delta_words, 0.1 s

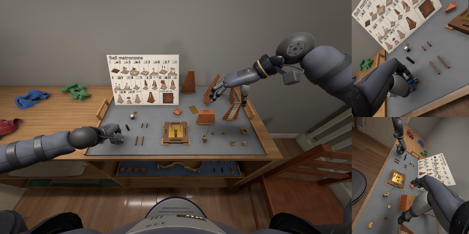R 200 324 348, 0 100 0, -97 0 25, 96, tips 15 -12 123, 21 106 124, 4 106 125, -13 107 122, -28 104 102. L -285 541 306, -1 100 0, 0 0 -100, 9, tips 15 -30 124, 15 -63 126, 6 -44 69, -9 -40 61, -21 -40 55. Base. Head 0 50. Camera 1410, 0 77 64, 100 0 0

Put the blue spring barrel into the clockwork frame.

R right 0t500500500i500500500r500500500l500500500 L up 19 close 9t504468486i507534483m500500498r500500498l500499499 B500500500 E501500
